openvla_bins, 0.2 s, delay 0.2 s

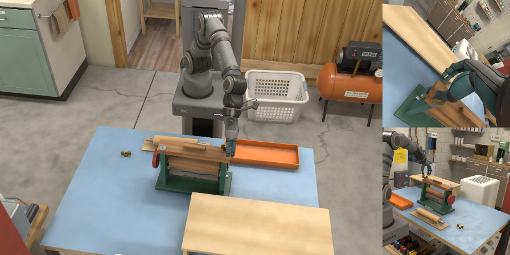R 136 72 1309, 0 73 68, -20 67 -72, 34, tips 11 19 104, 21 66 106, 6 66 105. Base. Camera 2024, 0 -73 -68

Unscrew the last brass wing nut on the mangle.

117 136 120 128 128 128 130 128 125 128 128 128 128 128 128 128 128 128 128
